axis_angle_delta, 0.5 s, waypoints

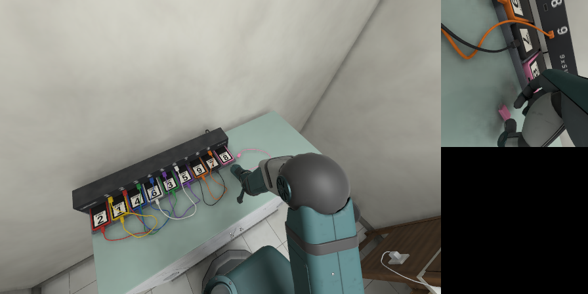R 252 502 12, 43 8 -90, -18 98 0, 11, tips 17 28 106, 18 65 107, 6 43 74. Base. Head 60 55. Camera -24 236 784, 29 50 -82, 87 -50 0

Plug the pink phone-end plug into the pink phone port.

position: 0.0 0.0 -1.4; rotation: 0.89 -0.44 0.09 0.1; gripper: 0.3; thumb: 0.1 0.5 0.1; index: 0.1 -0.8 0.0; middle: 0.0 0.0 0.0
